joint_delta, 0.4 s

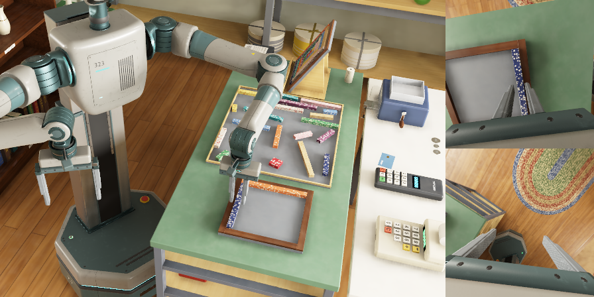R joints 102 65 -85 119 -78 101 -97, 491 -362 270, -1 0 -100, -47 -88 0, 128. L joints 85 32 -98 95 -95 80 10, 628 152 56, 0 0 -100, -81 -58 0, 29. Torso joints 720. Base. Camera 1532 -737 1341, -57 51 -64, 64 77 4

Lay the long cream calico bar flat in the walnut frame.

L530619515558523529542500 B500500500
